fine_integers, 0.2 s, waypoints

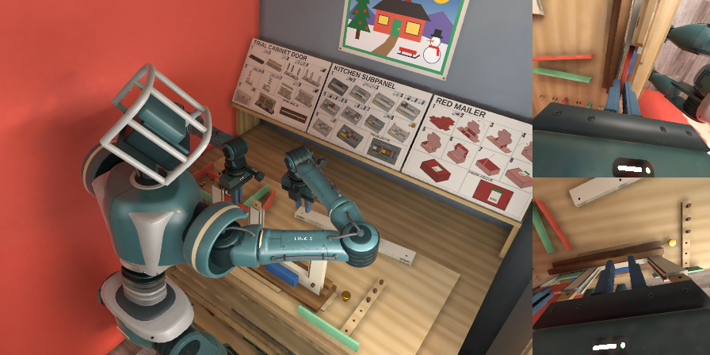R 401 -218 287, 24 0 -97, 3 -100 1, 24. L 342 4 224, 2 0 -100, -100 0 -2, 7. Base. Camera -459 -743 1154, 63 49 -61, 63 -77 3
40103,-21769,28654,31110,525,3821,2430,34155,390,22395,-22122,22034,-231,669,0,0,0

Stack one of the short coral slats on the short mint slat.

40091,-21767,28657,31102,528,3823,2430,34108,387,19249,-22080,21987,-402,0,-5,-1,1
